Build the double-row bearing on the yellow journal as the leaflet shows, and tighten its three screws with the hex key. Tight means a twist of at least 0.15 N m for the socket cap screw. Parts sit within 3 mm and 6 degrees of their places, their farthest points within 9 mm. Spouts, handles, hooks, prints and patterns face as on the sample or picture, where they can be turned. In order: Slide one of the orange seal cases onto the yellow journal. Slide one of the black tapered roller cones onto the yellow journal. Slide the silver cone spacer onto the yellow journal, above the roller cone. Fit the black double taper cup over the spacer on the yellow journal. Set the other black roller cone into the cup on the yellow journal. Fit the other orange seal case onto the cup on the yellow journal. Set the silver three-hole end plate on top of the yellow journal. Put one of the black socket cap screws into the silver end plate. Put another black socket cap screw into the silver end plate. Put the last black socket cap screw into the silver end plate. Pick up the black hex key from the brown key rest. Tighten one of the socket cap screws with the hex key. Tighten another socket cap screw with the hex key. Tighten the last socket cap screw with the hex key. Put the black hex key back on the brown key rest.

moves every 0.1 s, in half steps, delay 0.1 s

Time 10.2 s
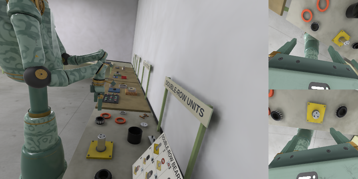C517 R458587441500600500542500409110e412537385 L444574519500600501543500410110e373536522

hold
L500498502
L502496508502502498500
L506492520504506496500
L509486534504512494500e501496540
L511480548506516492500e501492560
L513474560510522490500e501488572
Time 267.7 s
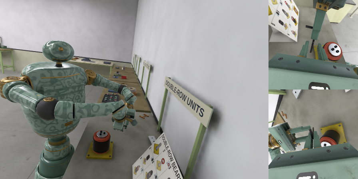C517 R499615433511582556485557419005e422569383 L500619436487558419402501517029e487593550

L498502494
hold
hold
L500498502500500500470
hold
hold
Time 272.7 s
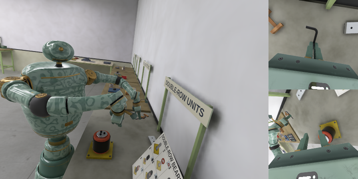C517 R497600424511582556485557419035e420563378 L536646525531595500502500400005e473578579

L519516560498464514500
L519516560498464514500
L517516560498464512500
L517516558496464512500
L519516558494464512500e508500492
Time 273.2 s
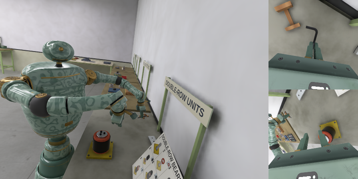C517 R497600424511582556485557419035e420563378 L541650540519598506532500405005e474579578

L519516558494464512500
L519516558494464510500
L519516558492466510500
L519516556492466510500
L519514550492468508500
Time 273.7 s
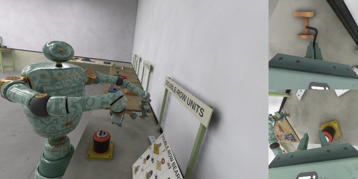C517 R497600424512582556485557419035e420564378 L547656557505600503563499423005e477581574

L515512542494472506500
L508514526498484504500
L502516510
L500514500500500500500
L500512500
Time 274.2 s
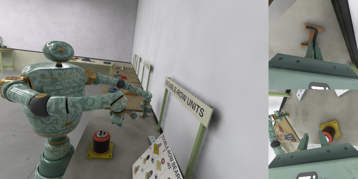C517 R497600424511582556485557419035e420564378 L549660564500600500575500434005e480585570

L498508500
L498508500
hold
hold
hold
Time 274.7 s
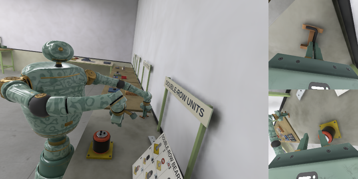C517 R496600424512582556485557419035e420564378 L549660564501600500575499434005e480585569

hold
hold
R502498502
hold
hold
R502500502
hold
L500500500500500500500
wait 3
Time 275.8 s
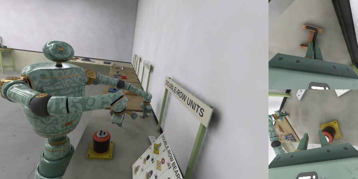C517 R497600424511582556485557419035e420564378 L549660564501600500575499434005e479585570

L500500500500500500519
hold
hold
hold
L498498500
L498490500
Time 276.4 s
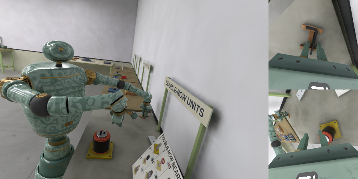C517 R497600424511582556485557419035e420563378 L550661564501600500575499434024e480585569

L496480500500500500515
L496466502
L494456502
L488444506
L482434510
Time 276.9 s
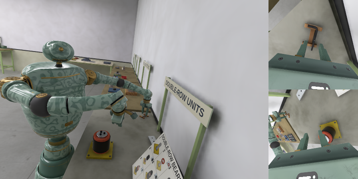C517 R497600424511582556485557419035e420563378 L548651564501600500575499434039e477580574

L478428514
L474428514500502500500
L478438512
L484454508
L492476504
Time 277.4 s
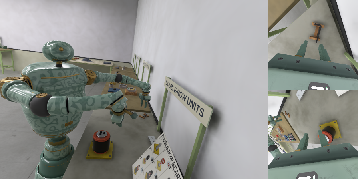C517 R497600424511582556485557419035e420563378 L543635567501600500575499434039e471572582

L498492502
hold
hold
L498498500
hold
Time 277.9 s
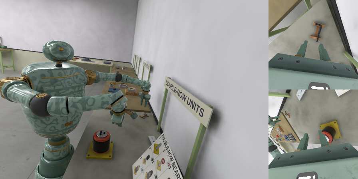C517 R497600424511582556485557419035e420563378 L543634568501600499575499434039e471572582

hold
hold
hold
hold
hold
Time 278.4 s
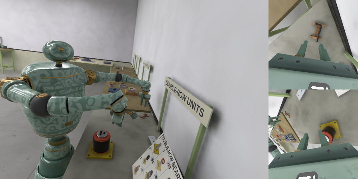C517 R497600424511582556485557419035e420563378 L543634568501600499575499434039e471572582

done
